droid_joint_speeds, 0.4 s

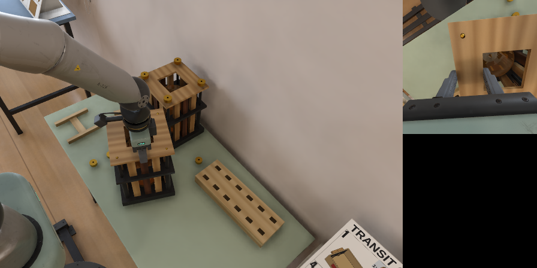R joints 4 17 11 127 -6 37 33, 430 37 266, 0 0 -100, 39 92 0, 49. Torso joints 593. Base. Camera 214 -436 985, 42 46 -78, 78 -62 6

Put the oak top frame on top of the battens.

[-0.01, 0.02, 0.00, 0.01, -0.01, -0.03, 0.01, 0.64, 0.000, 0.000, 0.000, 0.000]
